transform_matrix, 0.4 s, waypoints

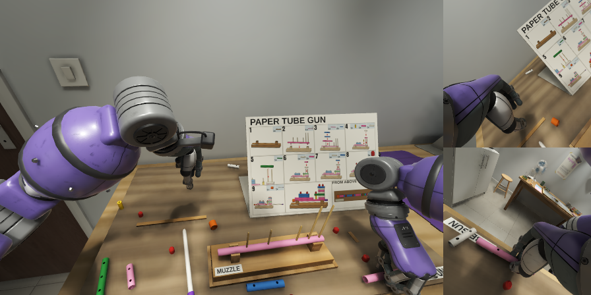R 422 -318 33, 0 0 -100, -97 -25 0, 8, tips 15 34 124, 24 56 126, 7 58 125, -10 41 57. L 502 122 185, 0 0 -100, -100 1 0, 27, tips 15 -26 124, 23 -68 126, 6 -68 125, -10 -40 66. Base. Head 7 30. Camera 194 12 455, 86 11 -50, 13 -99 0
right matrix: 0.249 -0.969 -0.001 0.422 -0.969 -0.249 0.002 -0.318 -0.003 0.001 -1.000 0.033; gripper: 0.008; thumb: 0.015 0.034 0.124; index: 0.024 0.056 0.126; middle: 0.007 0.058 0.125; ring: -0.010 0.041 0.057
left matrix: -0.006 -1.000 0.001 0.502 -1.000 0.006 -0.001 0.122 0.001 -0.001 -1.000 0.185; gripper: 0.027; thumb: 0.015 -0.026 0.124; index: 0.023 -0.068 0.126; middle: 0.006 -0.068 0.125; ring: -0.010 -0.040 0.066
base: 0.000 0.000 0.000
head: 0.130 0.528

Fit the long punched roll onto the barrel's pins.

right matrix: 0.257 -0.966 0.000 0.415 -0.966 -0.257 0.003 -0.293 -0.003 -0.001 -1.000 0.121; gripper: 0.000; thumb: 0.017 0.048 0.120; index: 0.022 0.049 0.123; middle: 0.006 0.052 0.122; ring: -0.010 0.042 0.056
left matrix: -0.006 -1.000 0.001 0.502 -1.000 0.006 -0.001 0.123 0.001 -0.001 -1.000 0.185; thumb: 0.015 -0.026 0.125; middle: 0.006 -0.067 0.125; ring: -0.010 -0.041 0.066
